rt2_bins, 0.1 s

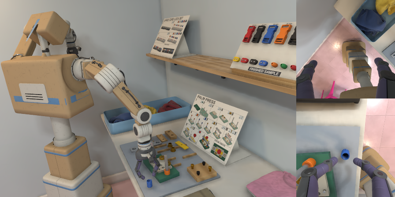R -90 -594 836, 0 0 -100, -68 73 0, 34, tips 0 -26 146, 0 25 147. L 377 159 1252, 0 0 -100, 0 -100 0, 126, tips 0 75 146, 0 -74 147. Base. Camera -887 -1043 1497, 85 43 -30, 42 -90 -10

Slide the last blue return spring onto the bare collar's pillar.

0 128 128 124 128 128 128 185 128 128 128 128 128 128 128 128 128 128 128 128 0 128 128 128 128 128 128 128 128 128
